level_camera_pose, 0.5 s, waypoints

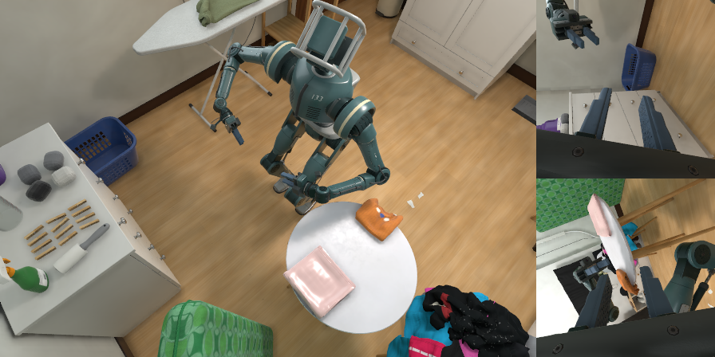R -106 1265 879, 51 39 -77, -14 92 37, 34. L 106 1272 682, -74 35 58, 21 93 -30, 33. Base. Camera 2134, 2 88 47, 100 -2 0
R474816470551539423486592537034 L526818421426535558521593470033 B500500500

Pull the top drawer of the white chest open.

B635442495
